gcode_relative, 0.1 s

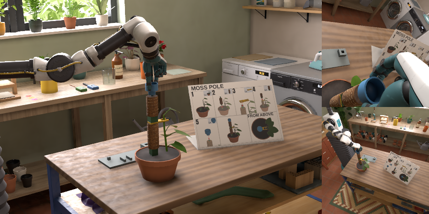R 570 -495 1230, 0 -2 -100, 80 60 -1, 45, tips 15 15 125, 24 74 126, 7 75 126, -10 40 66, -21 39 60. Base. Camera -529 -1811 1636, 63 73 -28, 75 -66 -2

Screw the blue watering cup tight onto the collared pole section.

G91 G1 X0.0 Y0.0 Z0.0 A0.0 B0.0 C0.0 S27.5
M100 (thumb) 0.0 4.7 -1.0
M100 (index) 0.0 -1.5 -1.0
M100 (middle) 0.0 -2.0 -1.0
M100 (ring) 0.0 0.0 -2.0
M100 (little) 0.0 0.0 -2.0
